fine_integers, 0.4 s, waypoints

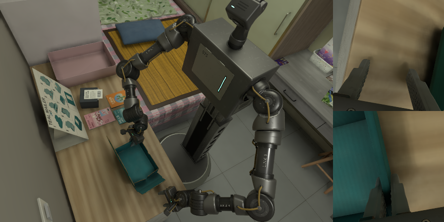R 468 -99 36, 28 0 -96, -1 -100 0, 9. L 485 269 50, 26 -37 -89, -6 -93 37, 56. Base. Camera 750 399 1227, -41 -40 -82, -82 56 14
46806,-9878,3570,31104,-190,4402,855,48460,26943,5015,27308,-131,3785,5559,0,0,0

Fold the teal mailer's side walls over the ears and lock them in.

46769,-9955,3258,31124,-210,4394,0,48293,23516,7312,27312,-128,3763,6959,3,0,2
